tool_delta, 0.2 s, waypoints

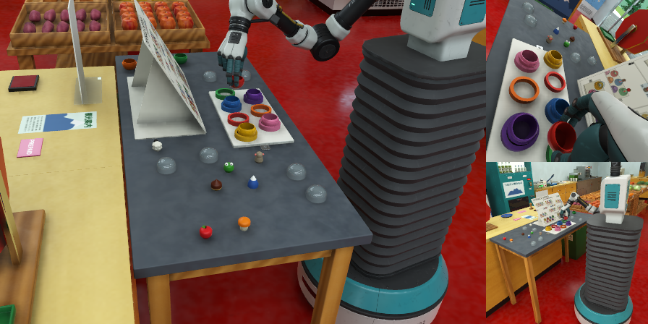R 9 567 1336, 1 100 0, -27 0 -96, 41, tips 15 18 124, 24 74 125, 7 74 125, -10 42 56, -22 42 51. Base. Camera 1463, 3 55 84, 100 -5 0

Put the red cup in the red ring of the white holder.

R518554500500499505485t501514498i500492499m500493498r500500500l500500500 B500500500
